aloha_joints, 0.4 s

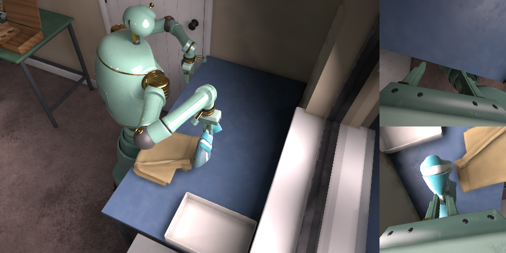R joints 96 130 -58 129 -127 139 -87, 175 -524 308, 6 -8 -100, -59 80 -10, 15. L joints 92 11 -86 111 123 -116 88, 368 -18 150, 0 -1 -100, -76 -65 1, 81. Torso joints 297. Base. Camera -300 -1201 1338, 31 55 -77, 87 -49 0
[1.599, 0.186, -1.507, 1.929, 2.140, -2.021, 1.538, 0.73, 1.673, 2.264, -1.013, 2.249, -2.216, 2.421, -1.525, 0.14, 0.297, 0.000, 0.000, 0.000]

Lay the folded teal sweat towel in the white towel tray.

[1.599, 0.185, -1.507, 1.929, 2.140, -2.021, 1.539, 0.73, 1.673, 2.265, -1.013, 2.249, -2.216, 2.420, -1.526, 0.11, 0.297, -0.012, -0.009, -0.001]
